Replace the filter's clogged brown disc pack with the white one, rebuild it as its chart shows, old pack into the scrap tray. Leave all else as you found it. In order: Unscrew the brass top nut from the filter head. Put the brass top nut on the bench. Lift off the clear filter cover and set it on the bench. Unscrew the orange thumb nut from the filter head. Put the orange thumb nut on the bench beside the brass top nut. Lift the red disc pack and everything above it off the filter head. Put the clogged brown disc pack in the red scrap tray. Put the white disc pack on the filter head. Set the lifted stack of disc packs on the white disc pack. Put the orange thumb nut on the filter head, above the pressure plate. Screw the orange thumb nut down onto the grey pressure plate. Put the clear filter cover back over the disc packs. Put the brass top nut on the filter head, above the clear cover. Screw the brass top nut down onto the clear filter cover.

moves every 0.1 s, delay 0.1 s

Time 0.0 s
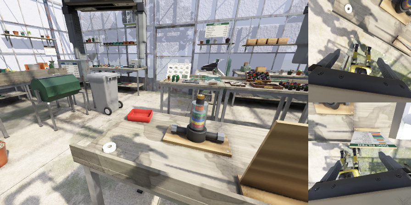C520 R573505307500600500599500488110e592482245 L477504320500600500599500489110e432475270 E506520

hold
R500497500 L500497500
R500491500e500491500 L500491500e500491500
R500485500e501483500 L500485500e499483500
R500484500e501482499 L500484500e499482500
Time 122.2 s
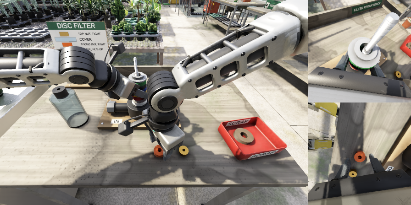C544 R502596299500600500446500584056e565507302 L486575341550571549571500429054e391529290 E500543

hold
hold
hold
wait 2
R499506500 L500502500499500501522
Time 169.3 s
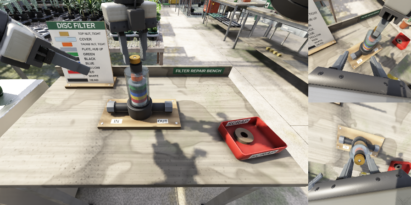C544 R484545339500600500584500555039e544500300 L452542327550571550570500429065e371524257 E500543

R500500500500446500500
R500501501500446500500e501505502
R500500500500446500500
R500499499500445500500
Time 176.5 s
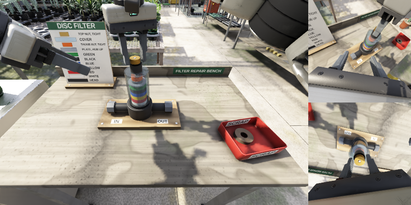C544 R484545339500600500413500451034e545510304 L452542327550571550570500429065e371524257 E500543

R500500500500551500500
R500500500500555500500e500494498
R500500500500555500500
R500500500500552500500
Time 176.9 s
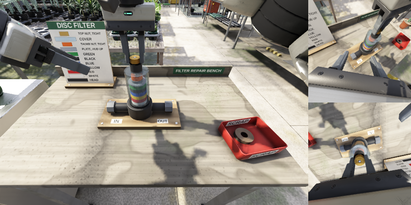C544 R484545339500600500401500513029e545507303 L452541327550571550570500429065e371524257 E500543

R501500500500539500500e500495499
R501500500500526500500
R501500500500520500500
R501500500500518500500
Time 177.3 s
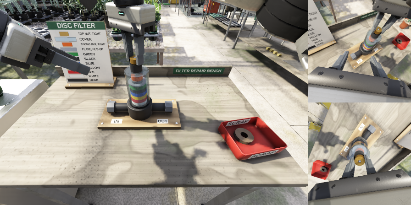C544 R484545339500600500426500568029e545506303 L452542327550571550570500429065e371524257 E500543

R501500500500518500500
R501500500500521500500
R501500500500534500500e499495498
R501500500500547500500
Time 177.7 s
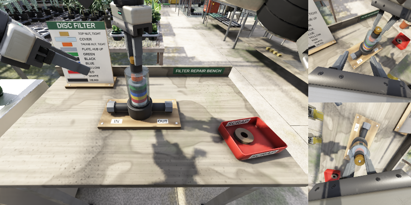C544 R484545339500600500449500586029e545505303 L452542327550571550570500429065e371524257 E500543

R501500500500553500500
R501500500500552500500e499493498
R501500500500539500500
R501500500500526500500
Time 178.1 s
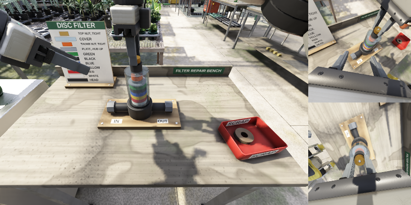C544 R484545339500600500522500598028e545503301 L452542327550571550570500429065e371524257 E500543

R501500500499520500500
R501500500499518500500
R501500500500518500500
R501500499500521500500e499495498
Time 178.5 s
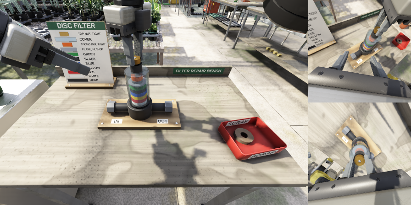C544 R484545339500600500554500584028e545502301 L452542327550571550570500429065e371524257 E500543

R501500499500533500500
R501500499500547500500
R501500499499553500500e498492496
R501500499499552500500
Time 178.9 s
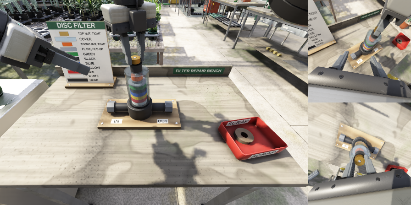C544 R484545339500600501588500547028e545500300 L452542327550571550570500429065e371524257 E500543

R500500499500540500500
R500500499500526500500
R500500499500519500500
R500500499500518500500
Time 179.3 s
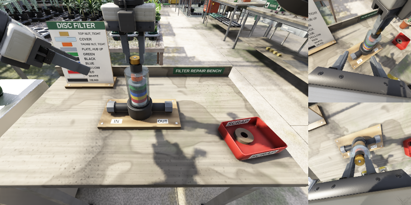C544 R484545339500600500599500488028e544498299 L452542327550571550570500429065e371524257 E500543

R500500499500518500500e498496498
R500500499500520500500
R500500499500533500500
R500500499499547500500e497493495
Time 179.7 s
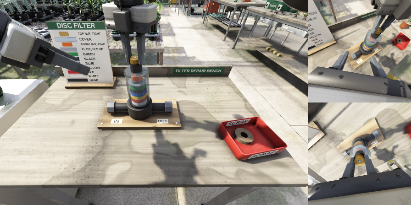C544 R484545340500600500592500460028e543497298 L452542327550571550570500429065e371524257 E500543

R500500499499553500500
R500500499500552500500
R500500499500539500500e497493495
R500500499500525500500
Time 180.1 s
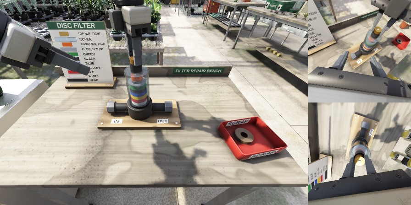C544 R484545339500600500539500408028e542494296 L452542327550571550570500429065e371524257 E500543

R500500500500519500500
R500500500500518500500
R500500500500518500500
R500500500500517500500
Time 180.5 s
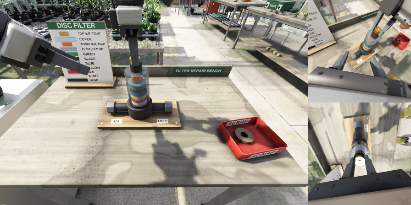C544 R485545339500600500506500400028e542492295 L452542327550571550570500429065e371524257 E500543

R500500500500510500500
hold
hold
R500500500500477500511e500501501
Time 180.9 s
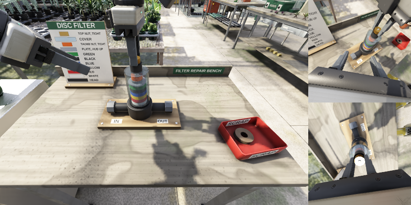C544 R485545339500600500490500400028e541492295 L452542327550571550570500429065e371524257 E500543

R500500500500454500500
R500500500500446500500
R500500500500445500500e503507506
R500500500500445500500
